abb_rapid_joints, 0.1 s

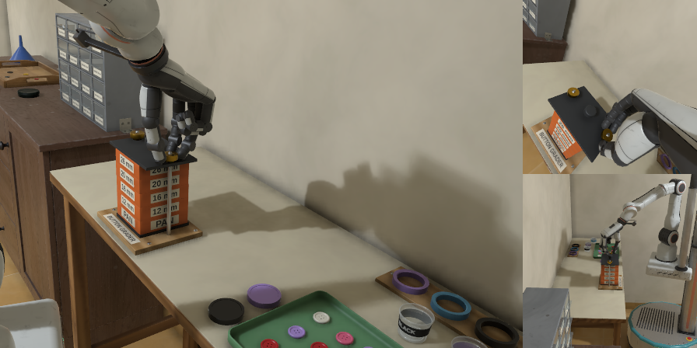R joints -48 -10 122 -25 38 14, 403 373 995, -1 0 -100, 82 57 -1, 24, tips 21 42 177, 34 87 178, 9 88 178, -14 57 94, -30 55 84. Torso joints 432. Base. Camera 179 -520 1331, 40 84 -38, 92 -39 9
MoveAbsJ [-48.3,-9.9,122.4,-24.5,37.5,14.2], vmax, fine, tool0;
g_MoveTo 24.2;
Set_thumb [21.2,41.7,176.6];
Set_index [34.1,86.5,178.1];
Set_middle [8.5,87.8,178.2];
Set_ring [-14.2,57.4,94.0];
Set_little [-30.4,55.5,84.5];
Set_torso [432.4];
Set_base [0.0,0.0,0.0];

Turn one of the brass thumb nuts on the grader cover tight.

MoveAbsJ [-50.6,-9.9,122.5,-33.2,40.4,26.7], vmax, fine, tool0;
g_MoveTo 21.8;
Set_thumb [21.7,44.0,176.4];
Set_index [34.0,83.1,178.0];
Set_middle [8.5,86.7,178.0];
Set_ring [-14.3,57.4,94.2];
Set_little [-29.4,55.1,84.6];
Set_base [-0.1,0.1,0.0];
